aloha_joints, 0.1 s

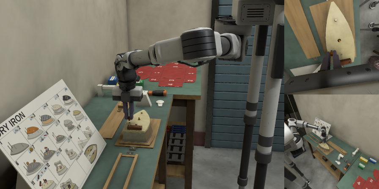R joints -75 103 103 123 86 72 45, 625 109 890, -1 0 -100, -100 1 1, 9. Torso joints 668. Base. Camera 361 1178 1399, 18 -92 -36, -98 -18 -3
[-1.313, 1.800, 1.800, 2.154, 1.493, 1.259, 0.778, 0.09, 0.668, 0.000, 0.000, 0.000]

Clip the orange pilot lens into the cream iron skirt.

[-1.310, 1.794, 1.810, 2.153, 1.502, 1.254, 0.776, 0.00, 0.668, 0.000, 0.000, 0.000]
